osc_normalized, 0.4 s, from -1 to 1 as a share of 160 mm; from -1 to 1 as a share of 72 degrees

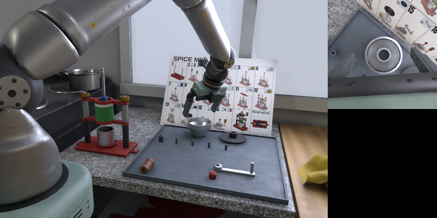R 668 -198 104, 32 32 -89, 70 -71 0, 110. Camera -289 -352 414, 91 27 -30, 29 -96 1

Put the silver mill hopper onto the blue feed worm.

[0.008, -0.002, -0.212, 0.000, 0.000, 0.000, -1.00]
